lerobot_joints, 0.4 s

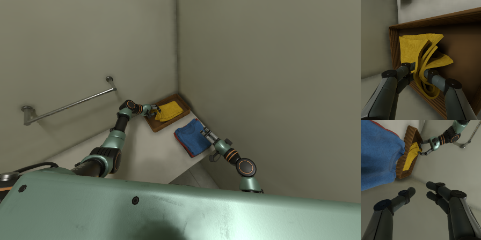R joints -33 1 125 67 -42 -96, 417 -97 234, 75 61 -24, -11 48 87, 21, tips 0 -20 146, 12 19 147, -12 19 147. L joints 22 12 61 52 -62 -68, 635 219 85, 46 -53 -71, -46 54 -70, 4, tips 0 11 146, 12 -10 147, -12 -11 147. Torso joints 842. Base. Head 5 57. Camera 122 7 790, 54 5 -84, 9 -100 0
{"right_j1.pos": -32.7, "right_j2.pos": 1.2, "right_j3.pos": 125.5, "right_j4.pos": 66.6, "right_j5.pos": -41.5, "right_j6.pos": -95.5, "right_grip.pos": 17, "right_thumb_x.pos": 0.0, "right_thumb_y.pos": -19.7, "right_thumb_z.pos": 145.6, "right_index_x.pos": 11.5, "right_index_y.pos": 18.8, "right_index_z.pos": 146.9, "right_middle_x.pos": -11.5, "right_middle_y.pos": 18.9, "right_middle_z.pos": 146.7, "left_j1.pos": 22.5, "left_j2.pos": 12.2, "left_j3.pos": 61.3, "left_j4.pos": 52.1, "left_j5.pos": -61.9, "left_j6.pos": -67.9, "left_grip.pos": 3, "left_thumb_x.pos": 0.0, "left_thumb_y.pos": 10.8, "left_thumb_z.pos": 145.7, "left_index_x.pos": 11.5, "left_index_y.pos": -9.9, "left_index_z.pos": 146.9, "left_middle_x.pos": -11.5, "left_middle_y.pos": -10.6, "left_middle_z.pos": 146.6, "t1.pos": 841.9, "forward.pos": 0.0, "left.pos": 0.0, "turn_left.pos": 0.0, "pan.pos": 5.0, "tilt.pos": 57.0}

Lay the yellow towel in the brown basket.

{"right_j1.pos": -32.7, "right_j2.pos": 1.2, "right_j3.pos": 125.5, "right_j4.pos": 66.7, "right_j5.pos": -41.5, "right_j6.pos": -95.5, "right_grip.pos": 17, "right_thumb_x.pos": 0.0, "right_thumb_y.pos": -19.7, "right_thumb_z.pos": 145.6, "right_index_x.pos": 11.5, "right_index_y.pos": 19.1, "right_index_z.pos": 147.1, "right_middle_x.pos": -11.5, "right_middle_y.pos": 19.2, "right_middle_z.pos": 146.8, "left_j1.pos": 22.6, "left_j2.pos": 11.8, "left_j3.pos": 61.1, "left_j4.pos": 50.4, "left_j5.pos": -61.8, "left_j6.pos": -67.0, "left_grip.pos": 0, "left_thumb_x.pos": 0.0, "left_thumb_y.pos": -20.2, "left_thumb_z.pos": 126.3, "left_index_x.pos": 11.5, "left_index_y.pos": 15.5, "left_index_z.pos": 133.1, "left_middle_x.pos": -11.5, "left_middle_y.pos": 13.8, "left_middle_z.pos": 134.0, "t1.pos": 841.9, "forward.pos": 0.0, "left.pos": 0.0, "turn_left.pos": 0.0, "pan.pos": 5.0, "tilt.pos": 57.0}
